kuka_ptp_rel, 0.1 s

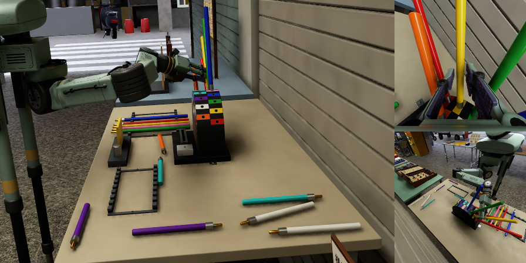R joints 44 100 -80 133 -143 71 37, 754 219 1023, 87 33 -37, 50 -58 64, 26. Torso joints 619. Base. Camera 587 -1487 1351, 7 95 -30, 100 -9 -4

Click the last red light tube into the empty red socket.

PTP_REL {A1 0.66, A2 0.23, A3 0.78, A4 1.14, A5 0.65, A6 0.58, A7 0.15}
